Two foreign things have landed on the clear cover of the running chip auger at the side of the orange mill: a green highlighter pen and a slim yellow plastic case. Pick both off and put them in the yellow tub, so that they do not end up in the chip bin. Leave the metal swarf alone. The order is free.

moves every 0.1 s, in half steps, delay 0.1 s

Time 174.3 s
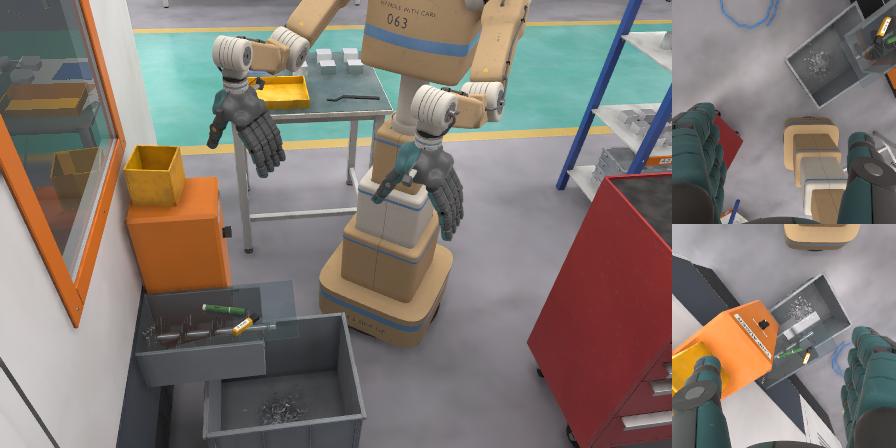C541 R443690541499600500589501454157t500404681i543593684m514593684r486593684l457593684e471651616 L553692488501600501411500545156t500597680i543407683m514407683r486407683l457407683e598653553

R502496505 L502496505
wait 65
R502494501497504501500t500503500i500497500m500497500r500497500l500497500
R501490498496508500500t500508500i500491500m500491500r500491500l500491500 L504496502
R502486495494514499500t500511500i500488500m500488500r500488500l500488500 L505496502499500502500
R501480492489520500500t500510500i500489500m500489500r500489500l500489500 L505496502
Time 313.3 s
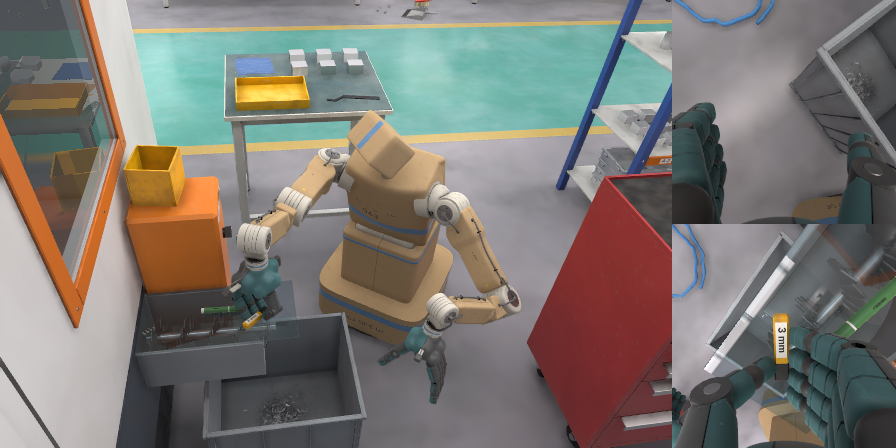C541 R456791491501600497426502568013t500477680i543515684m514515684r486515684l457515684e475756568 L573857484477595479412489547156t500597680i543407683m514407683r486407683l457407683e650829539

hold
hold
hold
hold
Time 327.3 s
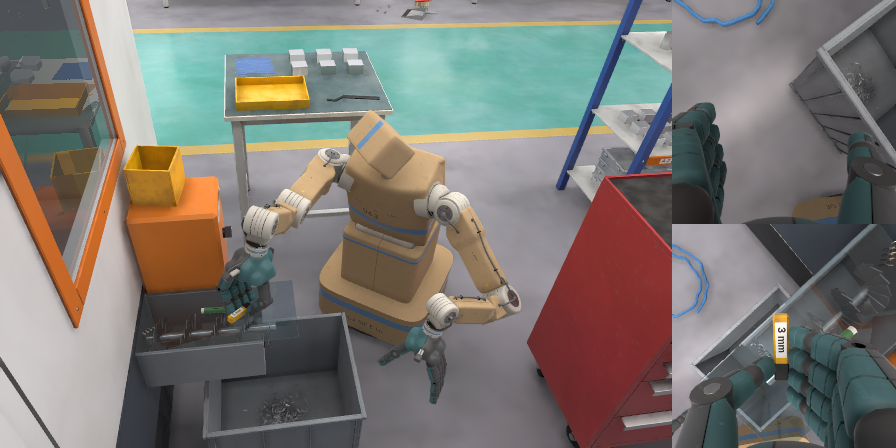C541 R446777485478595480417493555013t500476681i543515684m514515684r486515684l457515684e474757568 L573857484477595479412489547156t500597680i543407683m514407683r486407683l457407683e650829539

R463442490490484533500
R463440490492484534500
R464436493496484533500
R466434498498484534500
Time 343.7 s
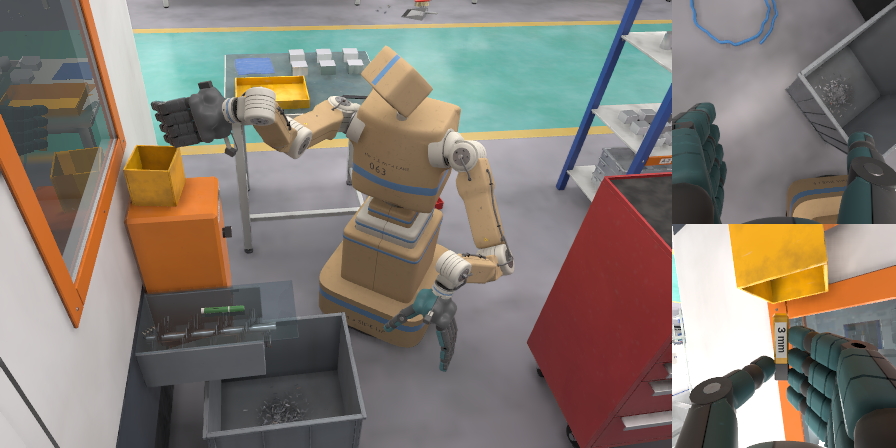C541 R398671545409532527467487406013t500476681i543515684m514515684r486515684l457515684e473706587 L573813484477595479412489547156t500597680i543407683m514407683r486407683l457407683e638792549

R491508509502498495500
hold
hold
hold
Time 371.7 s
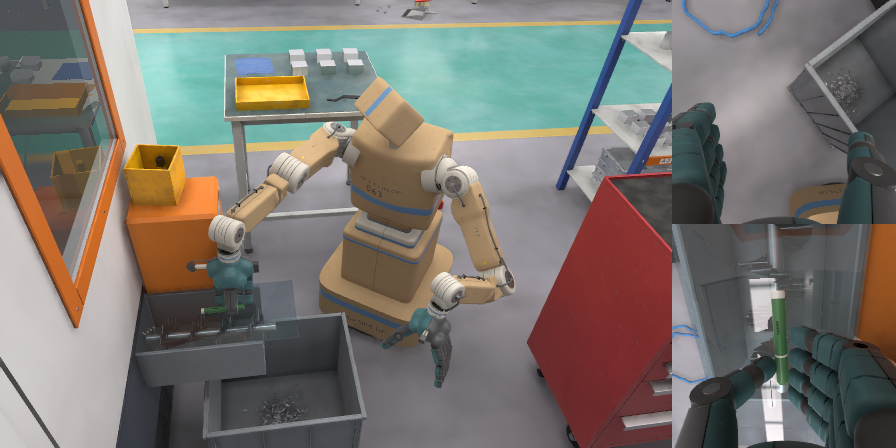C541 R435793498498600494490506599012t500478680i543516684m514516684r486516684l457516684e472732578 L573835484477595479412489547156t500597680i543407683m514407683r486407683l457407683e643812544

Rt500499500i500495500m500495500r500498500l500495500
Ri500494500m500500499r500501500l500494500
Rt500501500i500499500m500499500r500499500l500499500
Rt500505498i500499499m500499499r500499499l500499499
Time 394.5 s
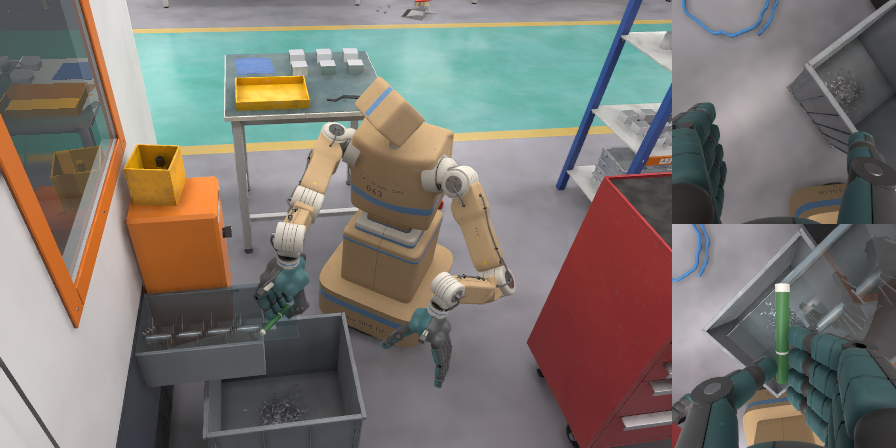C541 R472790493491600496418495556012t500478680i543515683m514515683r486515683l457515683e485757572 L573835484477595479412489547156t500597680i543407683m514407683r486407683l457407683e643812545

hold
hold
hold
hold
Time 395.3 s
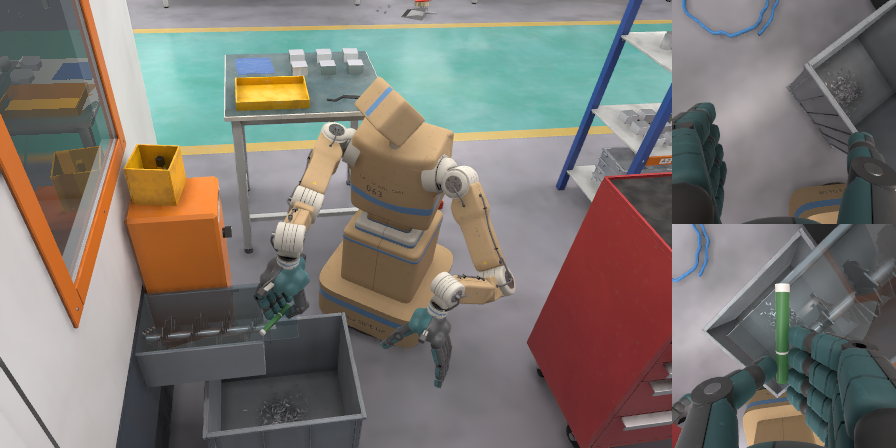C541 R472790493491600496418495556012t500478680i543515683m514515683r486515683l457515683e485757572 L573835484477595479412489547156t500597680i543407683m514407683r486407683l457407683e643812544

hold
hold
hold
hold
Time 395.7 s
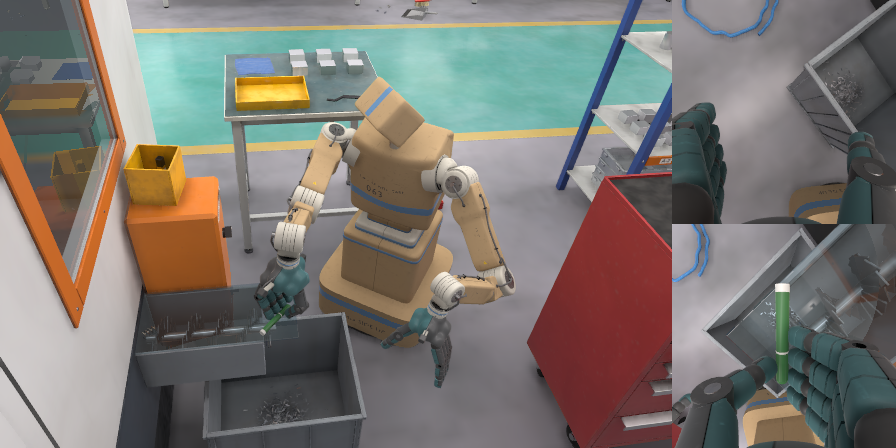C541 R472790493491600496418495556012t500478680i543515683m514515683r486515683l457515683e485757572 L573835484477595479412489547156t500597680i543407683m514407683r486407683l457407683e643812544

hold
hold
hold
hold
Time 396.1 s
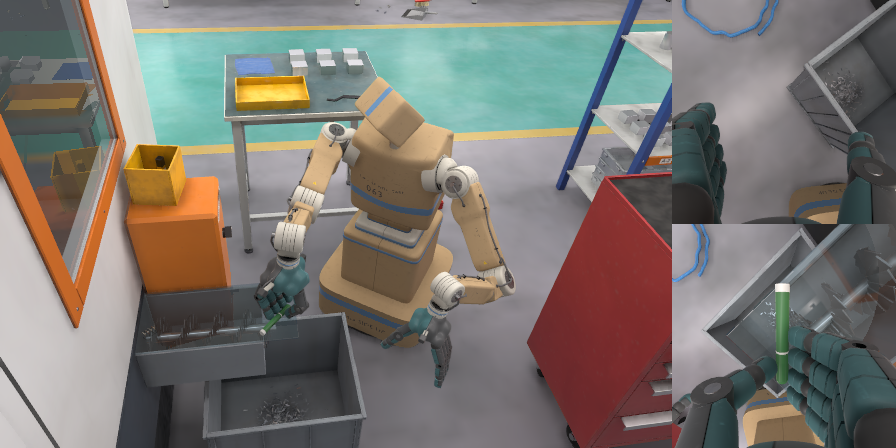C541 R472790493491600496418495556012t500478680i543515683m514515683r486515683l457515683e485757572 L573835484477595479412489547156t500597680i543407683m514407683r486407683l457407683e643812544

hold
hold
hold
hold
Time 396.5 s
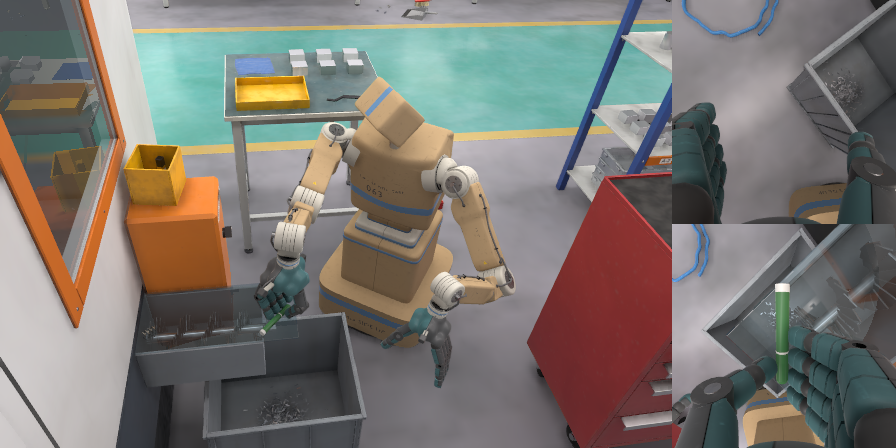C541 R472790493491600496418495556012t500478680i543515683m514515683r486515683l457515683e485757572 L573835484477595479412489547156t500597680i543407683m514407683r486407683l457407683e643812544

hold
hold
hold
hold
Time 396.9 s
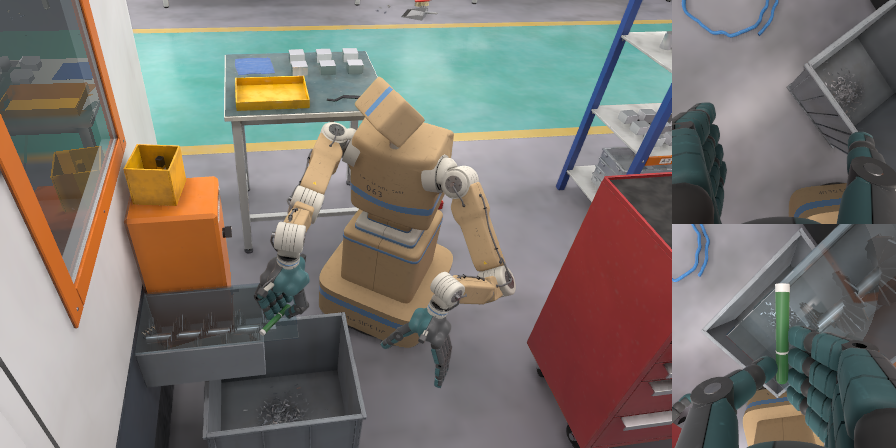C541 R472790493491600496418495556012t500478680i543515683m514515683r486515683l457515683e485757572 L573835484477595479412489547156t500597680i543407683m514407683r486407683l457407683e643812544

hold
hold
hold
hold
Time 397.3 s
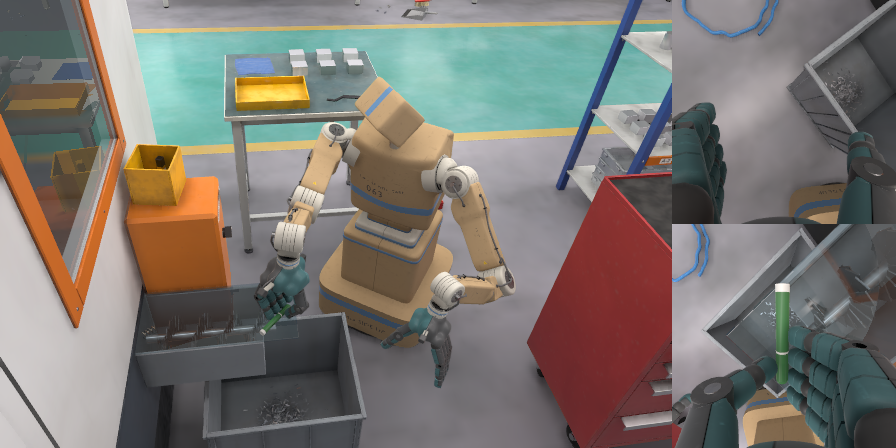C541 R472790493491600496418495556012t500478680i543515683m514515683r486515683l457515683e485757572 L573835484477595479412489547156t500597680i543407683m514407683r486407683l457407683e643812544

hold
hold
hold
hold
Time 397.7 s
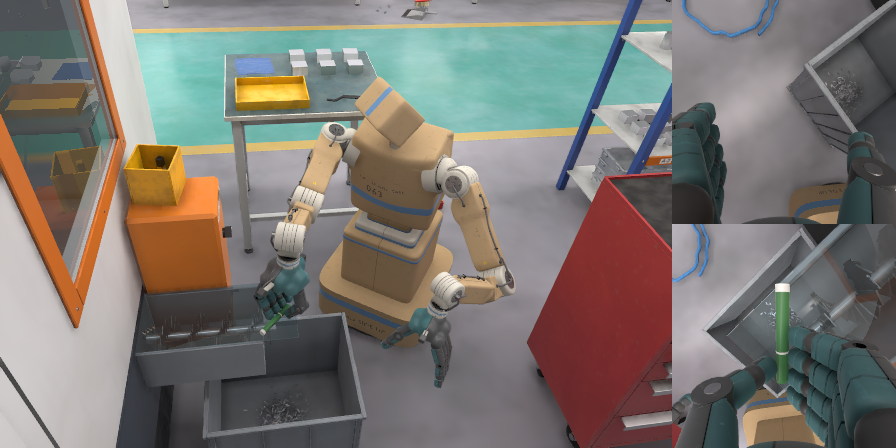C541 R472790493491600496418495556012t500478680i543515683m514515683r486515683l457515683e485757572 L573835484477595479412489547156t500597680i543407683m514407683r486407683l457407683e643812544

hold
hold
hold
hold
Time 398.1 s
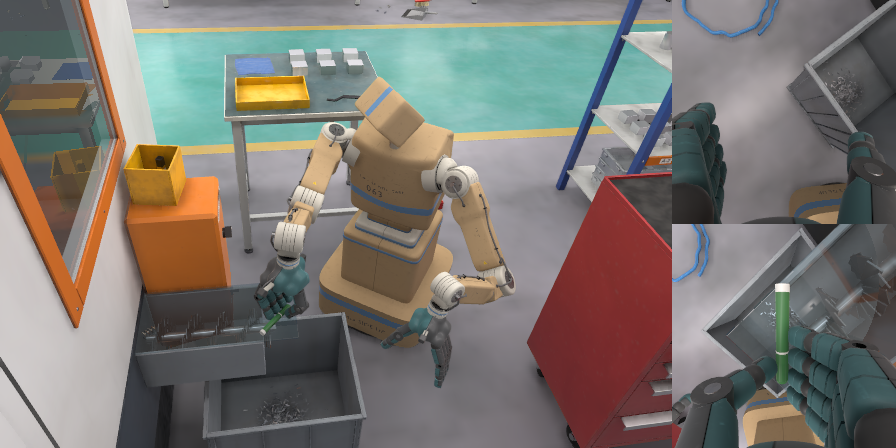C541 R472790493491600496418495556012t500478680i543515683m514515683r486515683l457515683e485757572 L573835484477595479412489547156t500597680i543407683m514407683r486407683l457407683e643812544

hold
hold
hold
R493492506499496502500
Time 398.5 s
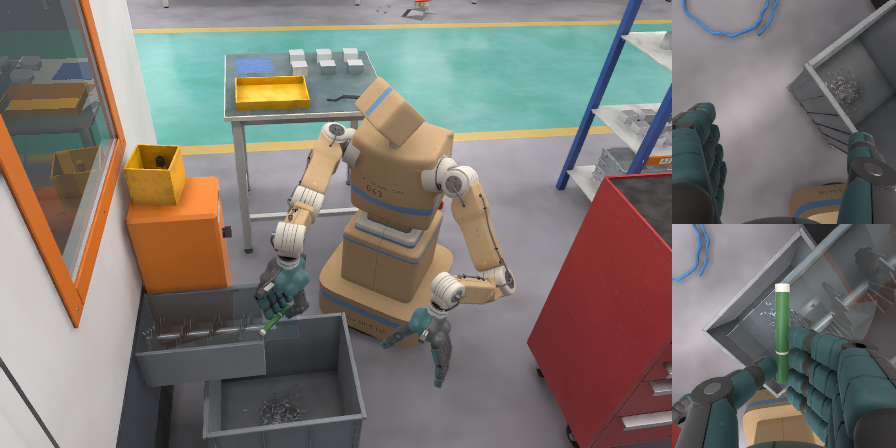C541 R472790493491600496418495556012t500478680i543515683m514515683r486515683l457515683e485757572 L573835484477595479412489547156t500597680i543407683m514407683r486407683l457407683e643812544

R482486507500492504500
R468478508501486507500
R459470508500480511500
R450460509501474513500
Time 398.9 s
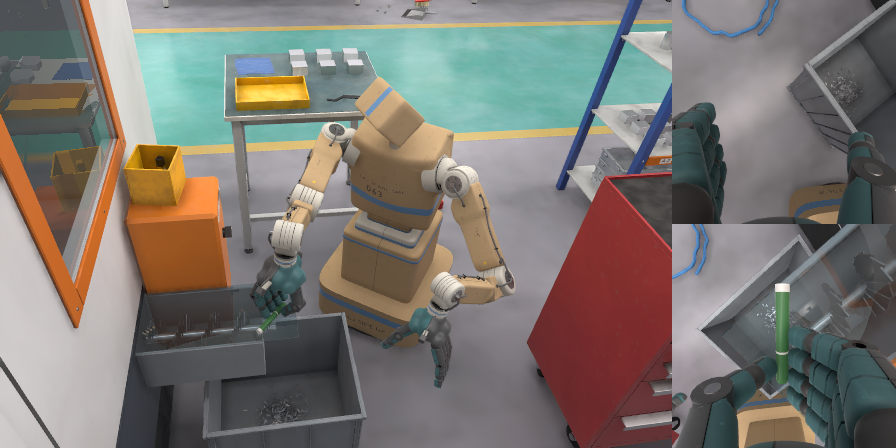C541 R468788493488599496414492551012t500478680i543515683m514515683r486515683l457515683e484755572 L573835484477595479412489547156t500597680i543407683m514407683r486407683l457407683e643812544

R443452510504470517500i500495498m500496499r500496499
R443446510505468519500
R448442510503468519500
R452440509505470519500
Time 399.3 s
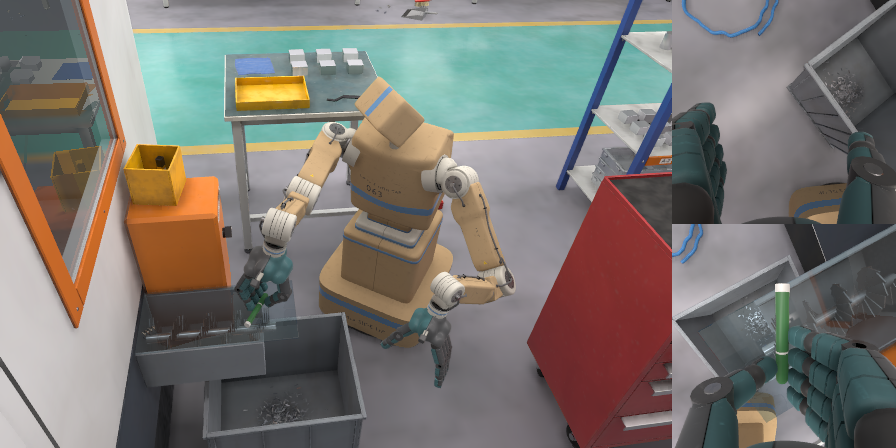C541 R454777494476597494406478528012t500478680i543515683m514515683r486515683l457515683e481746573 L573835484477595479412489547156t500597680i543407683m514407683r486407683l457407683e643812545

R456436511505470519500
R461432514505470519500
R462430516506470520500
R466428518509470519500
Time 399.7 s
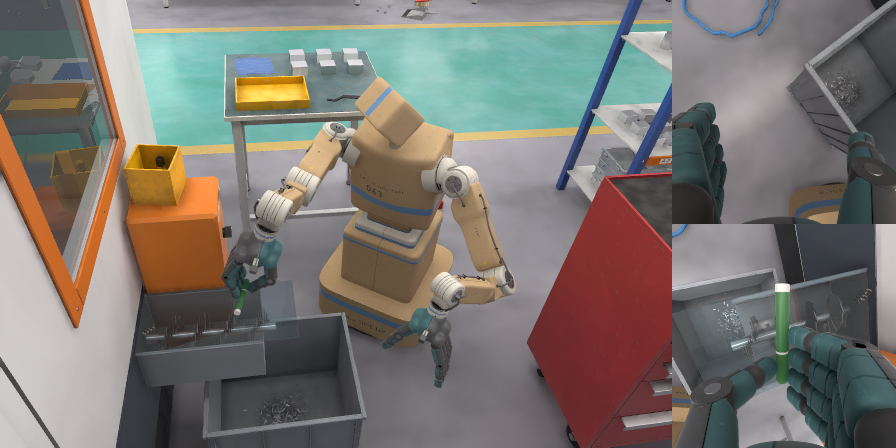C541 R444763495464593491407464504012t500478680i543515683m514515683r486515683l457515683e481738574 L573835484477595479412489547156t500597680i543407683m514407683r486407683l457407683e643812545

R468426519509472519500
R471424522510472522500
R472424523510472522500
R473420525513474521500
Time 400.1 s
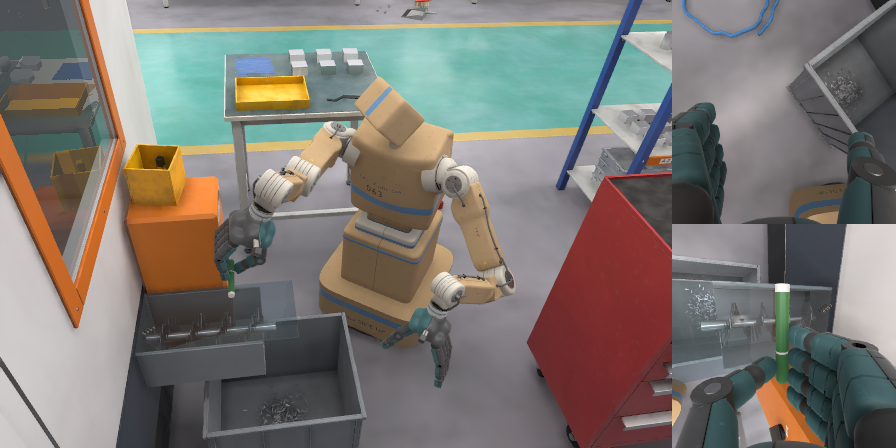C541 R437746497452587489415451481011t500478680i543515683m514515683r486515683l457515683e481730576 L573835484477595479412489547156t500597680i543407683m514407683r486407683l457407683e643812545

R474418528514474522500
R477418532515474520500
R477420533515474520500
R475420537517476521500
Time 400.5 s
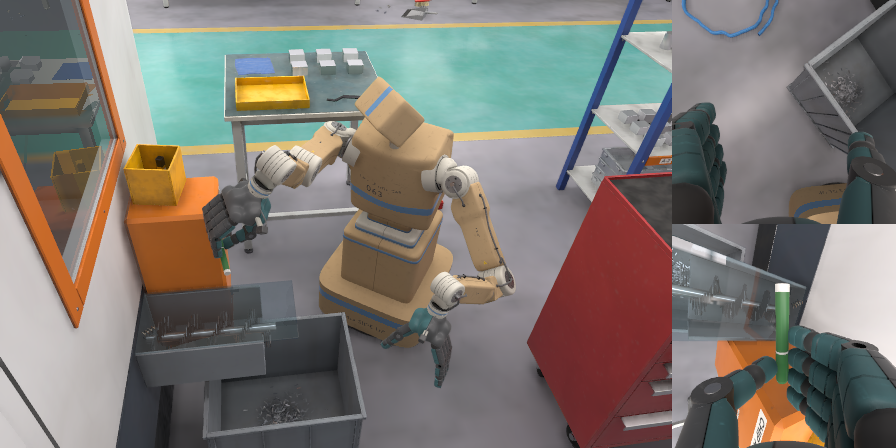C541 R432730501443581488427443461011t500478680i543515683m514515683r486515683l457515683e482723577 L573835484477595479412489547156t500597680i543407683m514407683r486407683l457407683e643812545

R476420540520478520500
R476420544522478520500
R475422546522478520500
R473426547524480519500
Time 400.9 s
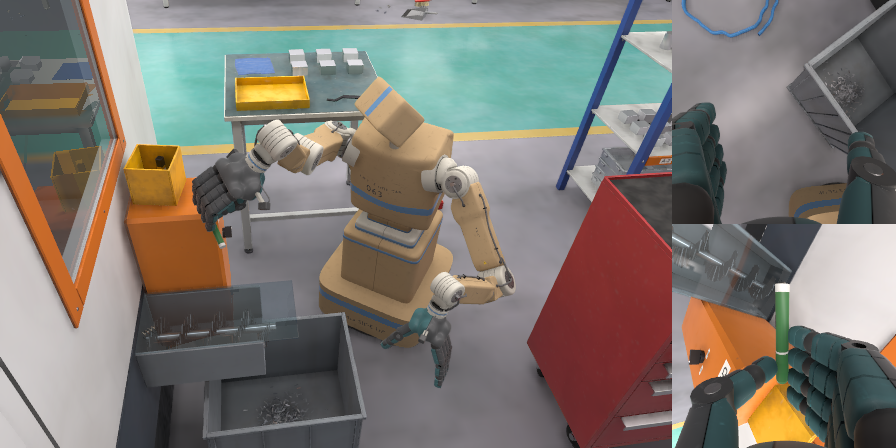C541 R425710510432573488448441438011t500478680i543515683m514515683r486515683l457515683e482714581 L573835484477595479412489547156t500597680i543407683m514407683r486407683l457407683e643812545

R471426551525482518500
R471428555526484516500
R469432556528484517500
R468436558529484517500
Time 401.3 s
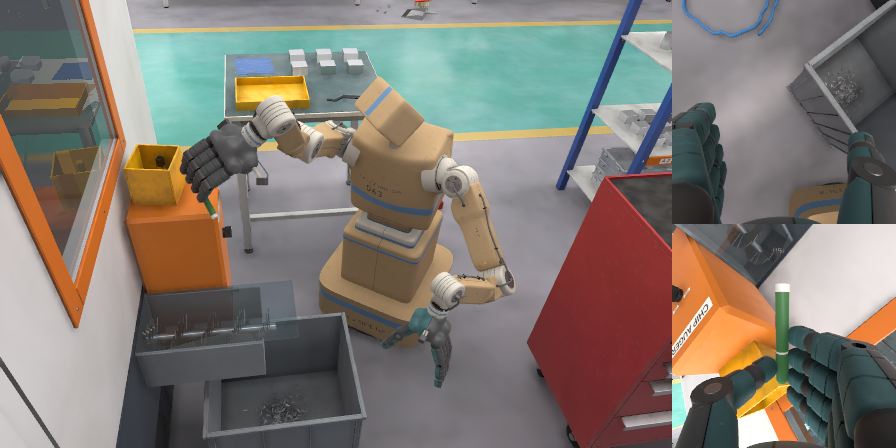C541 R419696518426566492463449423011t500478680i543515683m514515683r486515683l457515683e483706585 L573835484477595479412489547156t500597680i543407683m514407683r486407683l457407683e643812545

R465440559530486516500
R464440561530488516500
R465442565531488514500
R464452561528490510500
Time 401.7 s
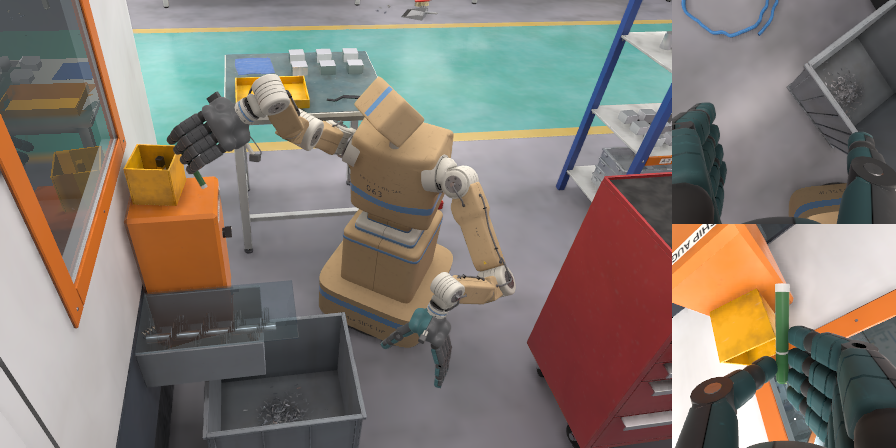C541 R411681530419558498477465409011t500478680i543515683m514515683r486515683l457515683e482699590 L573835484477595479412489547156t500597680i543407683m514407683r486407683l457407683e643812545

R467460555526492509500
R473468547522494510500
R479476539516496507500
R483484529513498506500
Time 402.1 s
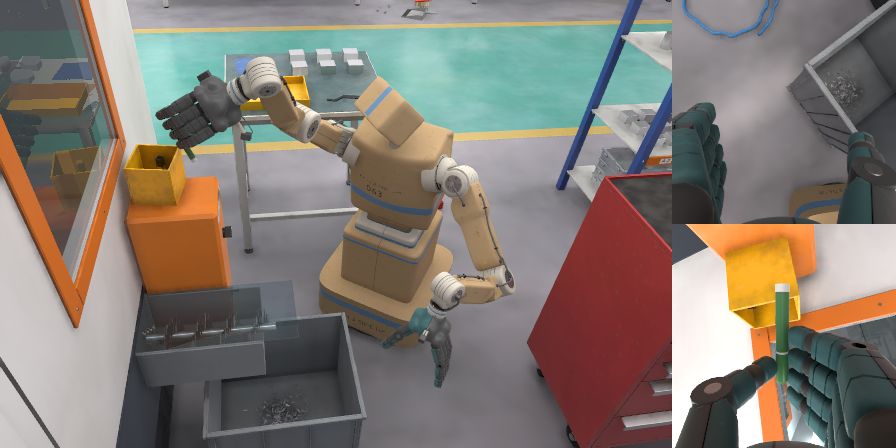C541 R403671541415552504487485402011t500478680i543515683m514515683r486515683l457515683e478696593 L573835484477595479412489547156t500597680i543407683m514407683r486407683l457407683e643812545

R490488522509500504500
R496496514
R501500512500500500500
hold
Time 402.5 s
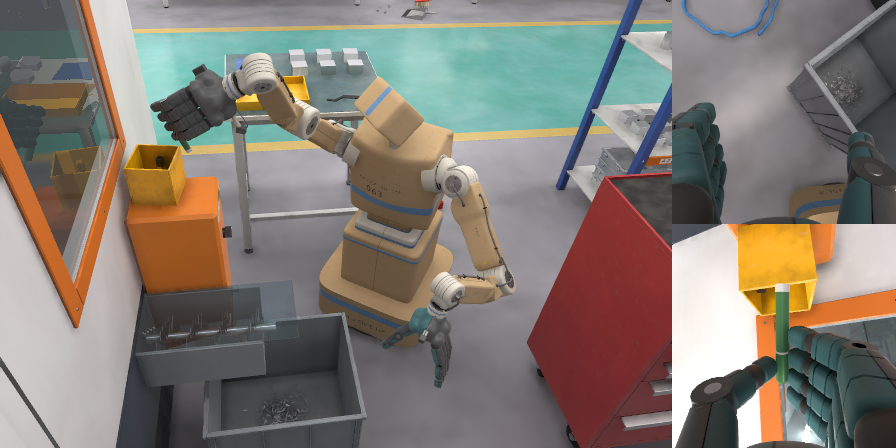C541 R401668544414550506487490401011t500478680i543515683m514515683r486515683l457515683e479694595 L573835484477595479412489547156t500597680i543407683m514407683r486407683l457407683e643812545

hold
hold
hold
hold
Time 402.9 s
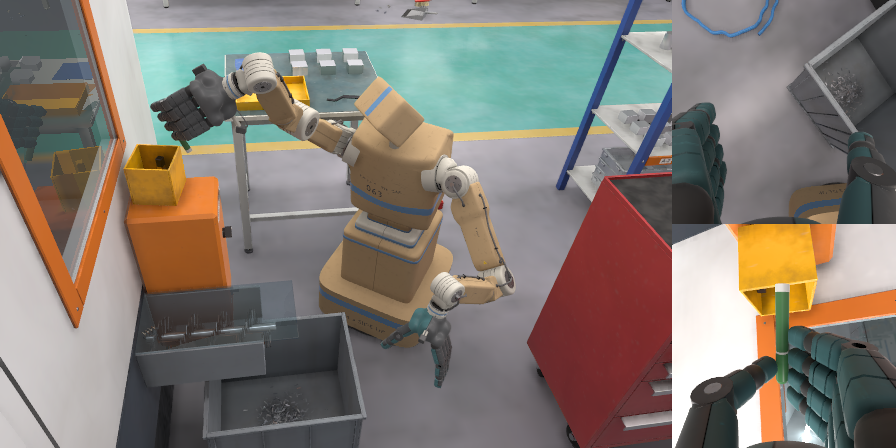C541 R401668544414550506487490401011t500478680i543515683m514515683r486515683l457515683e479695595 L573835484477595479412489547156t500597680i543407683m514407683r486407683l457407683e643812545

hold
hold
hold
hold
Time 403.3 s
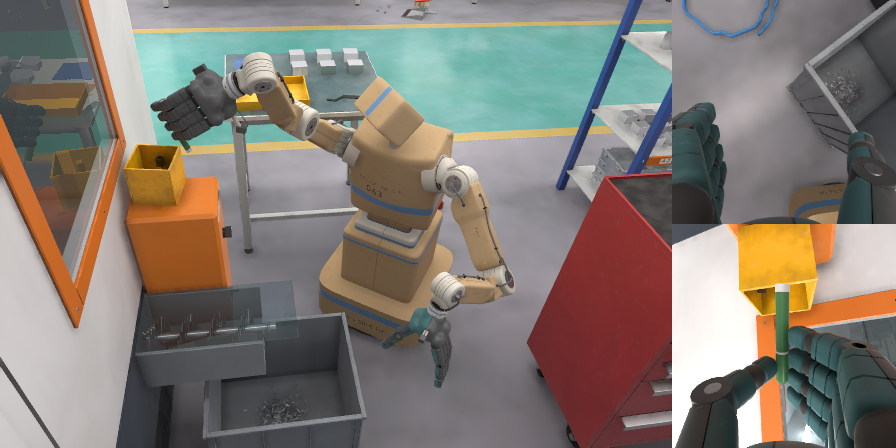C541 R401668544414550506487490401011t500478680i543515683m514515683r486515683l457515683e479695594 L573835484477595479412489547156t500597680i543407683m514407683r486407683l457407683e643812545

hold
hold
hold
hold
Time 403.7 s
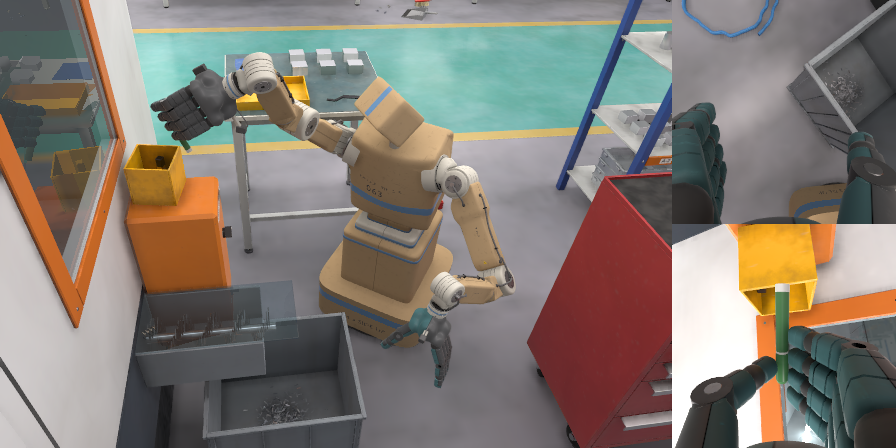C541 R401668544414550506487490401011t500478680i543515683m514515683r486515683l457515683e479695594 L573835484477595479412489547156t500597680i543407683m514407683r486407683l457407683e643812545

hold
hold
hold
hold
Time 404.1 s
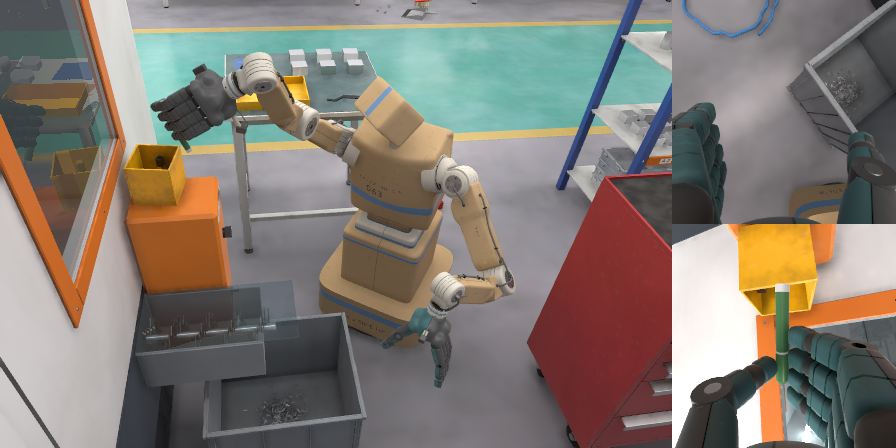C541 R401668544414550506487490401011t500478680i543515683m514515683r486515683l457515683e479695594 L573835484477595479412489547156t500597680i543407683m514407683r486407683l457407683e643812545

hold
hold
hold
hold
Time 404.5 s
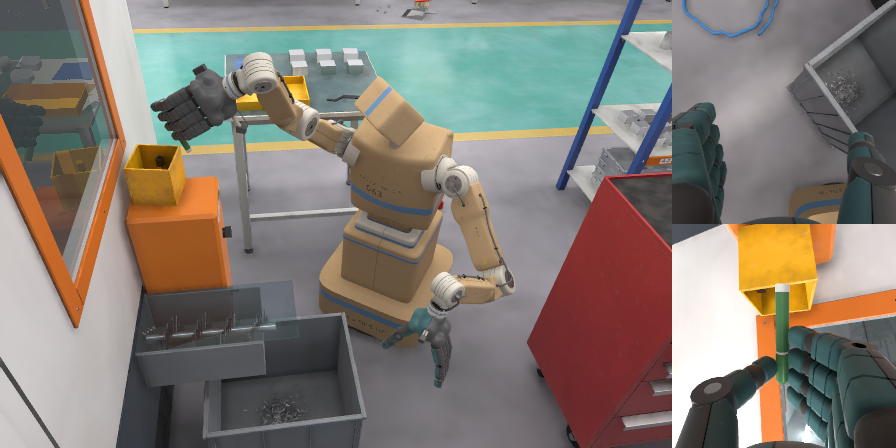C541 R401668544414550506487490401011t500478680i543515683m514515683r486515683l457515683e479695594 L573835484477595479412489547156t500597680i543407683m514407683r486407683l457407683e643812545

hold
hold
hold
R495498511500500504500
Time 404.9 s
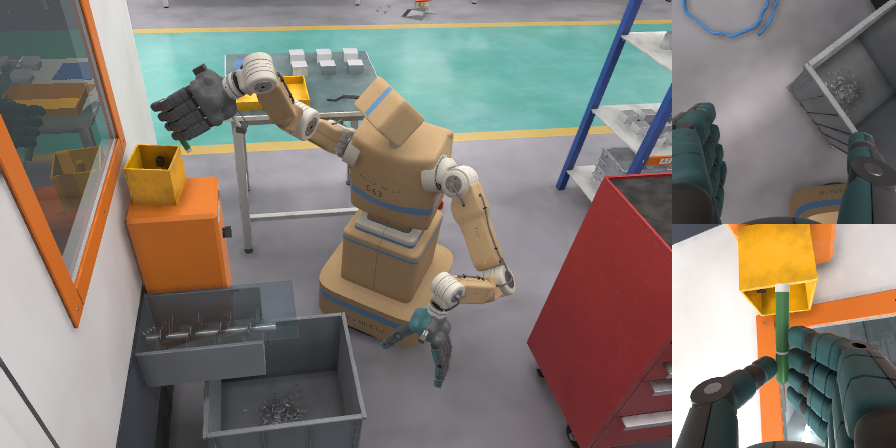C541 R401668544414550506487490401011t500478680i543515683m514515683r486515683l457515683e479695594 L573835484477595479412489547156t500597680i543407683m514407683r486407683l457407683e643812545

R487496514499502508500
R473500517498506514500
R461500520496508518500
R449514521495512522500t500506499i500494498
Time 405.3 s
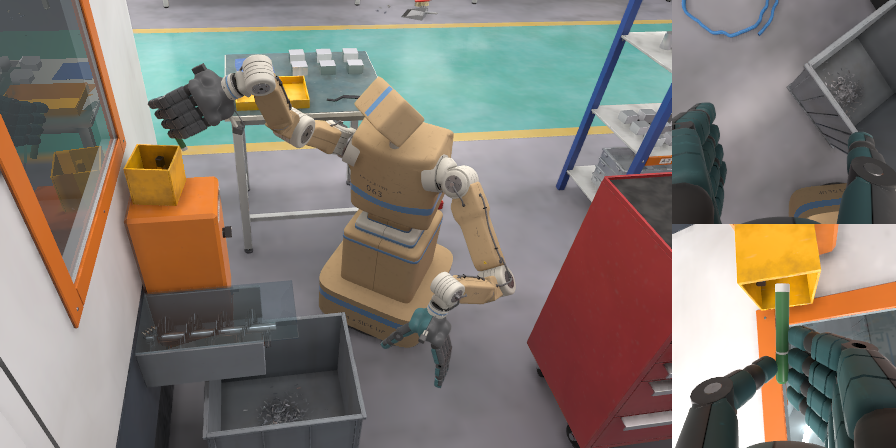C541 R398667546411545507486488402011t500478680i543515683m514515683r486515683l457515683e474701591 L573835484477595479412489547156t500597680i543407683m514407683r486407683l457407683e643812545

R447528525495516522500
R456550516496514514500
R467560510498512504500
R480560506501510494500
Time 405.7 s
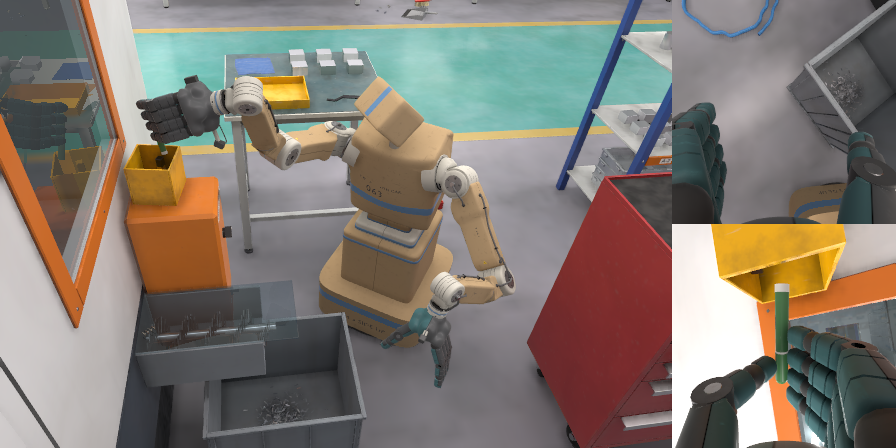C541 R387676549407532515478482404012t500477681i543515683m514515683r486515683l457515683e463721586 L572835484477595479412489547156t500597680i543407683m514407683r486407683l457407683e643812545

R487554505501508487500
R490546507500506485500
R493540506501504483500
R495532507503502484500
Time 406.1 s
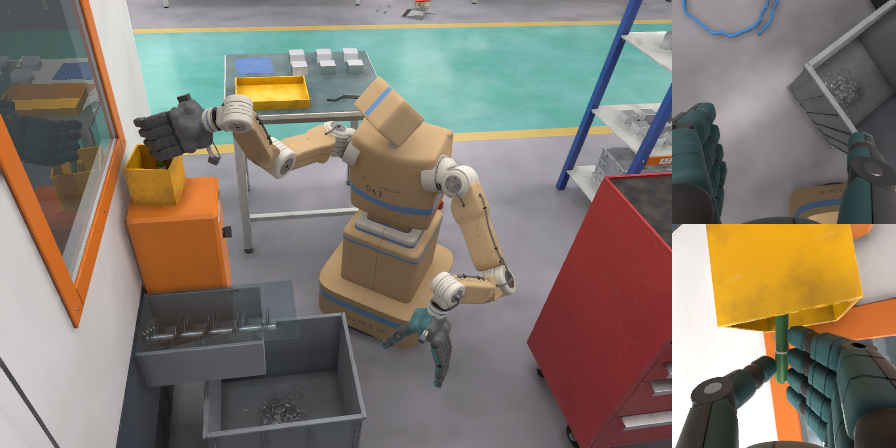C541 R384686549410539520472484405012t500477681i543515683m514515683r486515683l457515683e461724587 L573835484477595479412489547156t500597680i543407683m514407683r486407683l457407683e643812545

R497520507501502487500
R499512508500502491500
R499506506501500494500t500506498i500497498m500498499r500498499l500498499
Rt500502500i500499500m500499500r500499500l500499500
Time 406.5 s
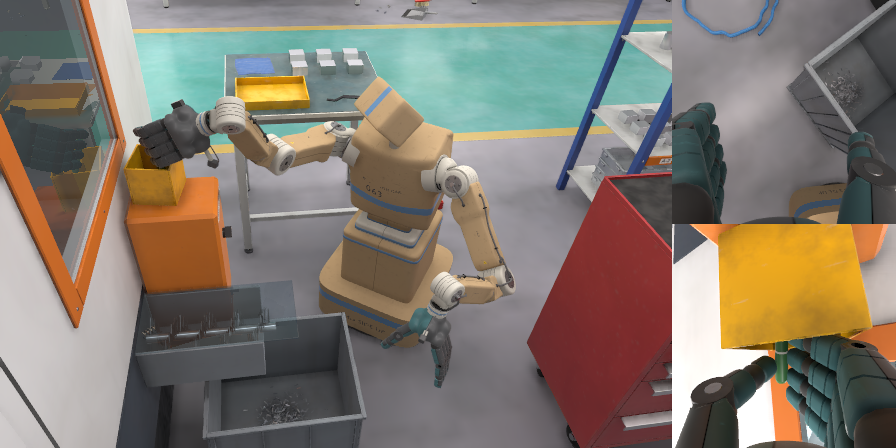C541 R383692550415547522469489406012t500477681i543515683m514515683r486515683l457515683e461721588 L573835484477595479412489547156t500597680i543407683m514407683r486407683l457407683e643812545

R500500504t500499500i500501500m500501500r500501500l500501500
Rt500498500i500501500m500501500r500501500l500501500
Rt500498500i500502500m500502500r500502500l500502500
Rt500497500i500503500m500503500r500503500l500503500
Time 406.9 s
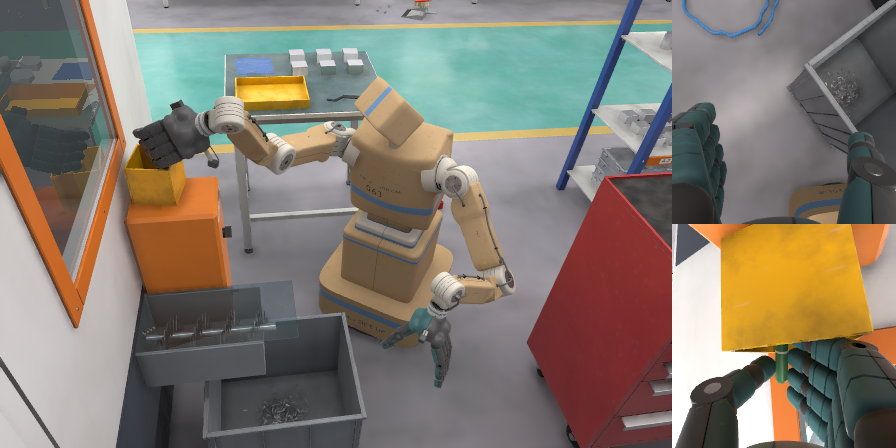C541 R383693550415548522469489405014t500476681i543516683m514516683r486516683l457516683e461721588 L573835484477595479412489547156t500597680i543407683m514407683r486407683l457407683e643812545

Rt500495500i500508500m500508500r500508500l500508500
Rt500497499
hold
hold
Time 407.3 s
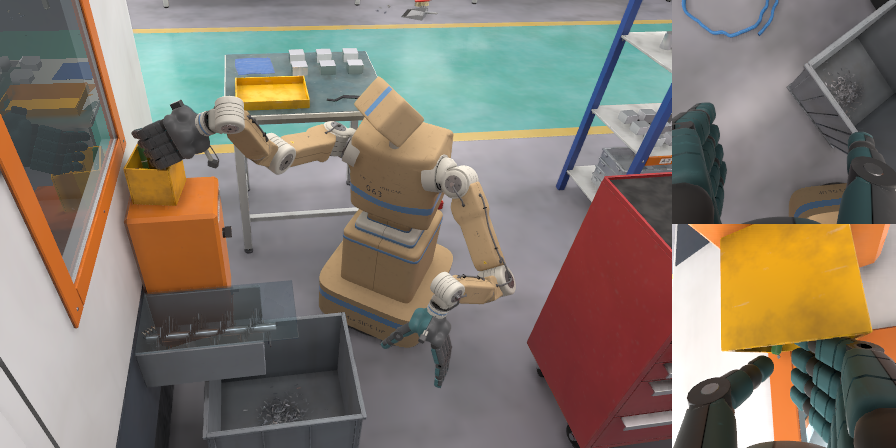C541 R383693550415548522469489405023t500473681i543522683m514522683r486522683l457522683e461721588 L573835484477595479412489547156t500597680i543407683m514407683r486407683l457407683e643812545

Ri500501500m500501500r500501500l500501500
hold
hold
hold
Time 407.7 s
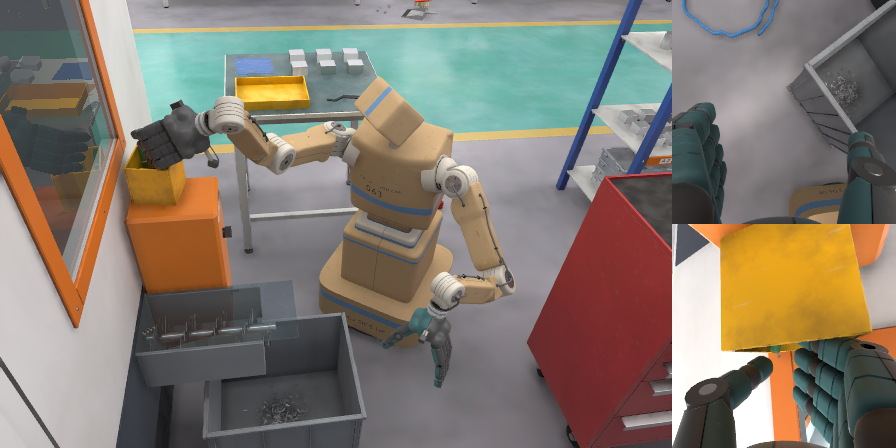C541 R383693550415548522469489405026t500472680i543524683m514524683r486524683l457524683e461721588 L573835484477595479412489547156t500597680i543407683m514407683r486407683l457407683e643812545

hold
hold
hold
hold
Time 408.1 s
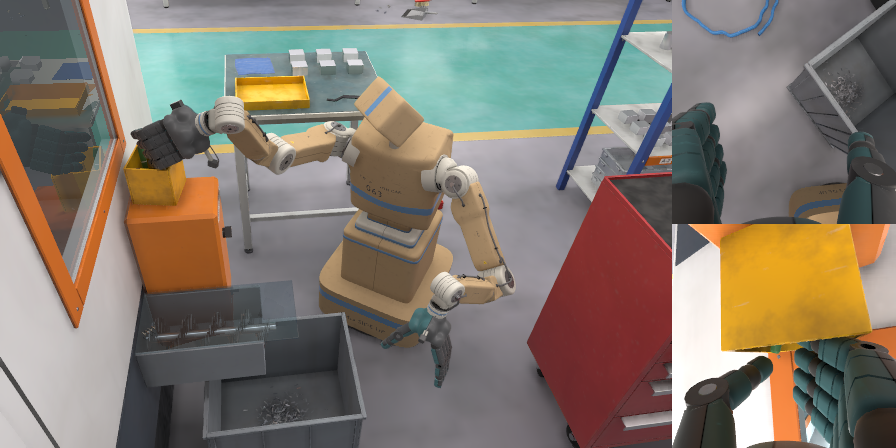C541 R383693550415548522469489405026t500472680i543524684m514524684r486524684l457524684e461721588 L573835484477595479412489547156t500597680i543407683m514407683r486407683l457407683e643812545

hold
hold
hold
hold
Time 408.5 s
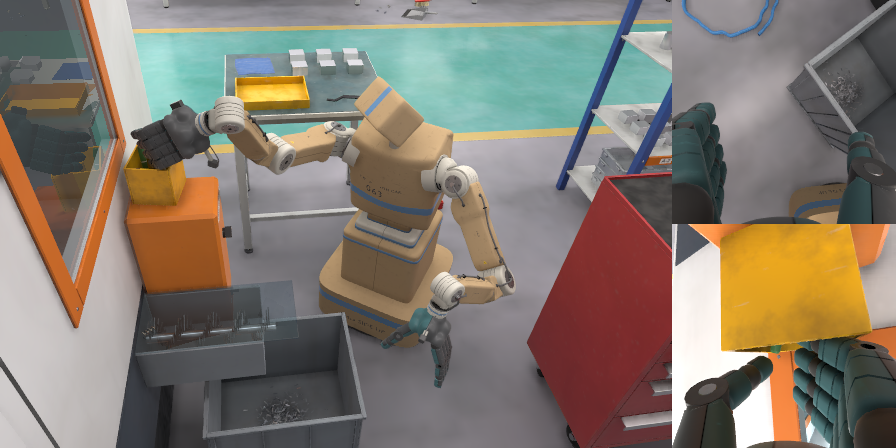C541 R383693550415548522469489405026t500472680i543524684m514524684r486524684l457524684e461721588 L573835484477595479412489547156t500597680i543407683m514407683r486407683l457407683e643812545

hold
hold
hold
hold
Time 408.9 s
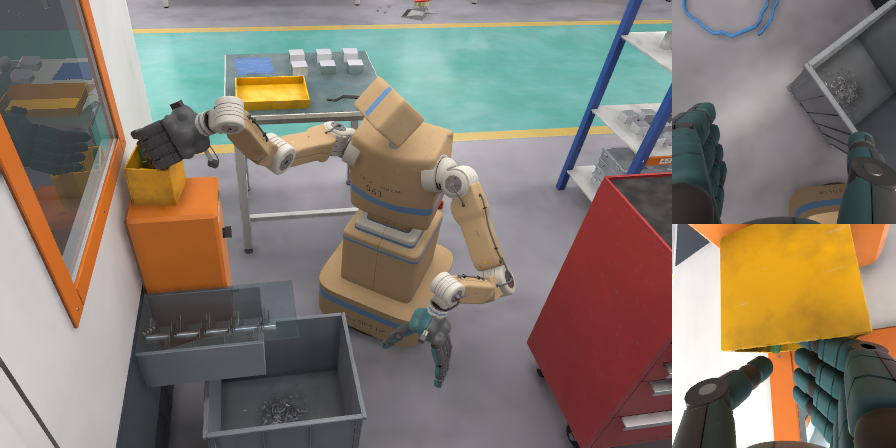C541 R383693550415548522469489405026t500472680i543524684m514524684r486524684l457524684e461721588 L573835484477595479412489547156t500597680i543407683m514407683r486407683l457407683e643812545

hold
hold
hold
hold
